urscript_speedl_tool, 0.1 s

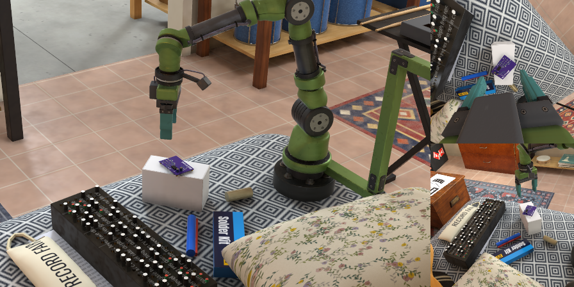R -75 846 1569, 0 100 0, 7 0 100, 76. Camera 1624, 2 49 87, 100 -5 0

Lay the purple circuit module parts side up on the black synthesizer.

speedl(in_tool([-0.037, 0.007, 0.075, 0.00, 0.01, 1.14]), a=5)
rq_move(49)
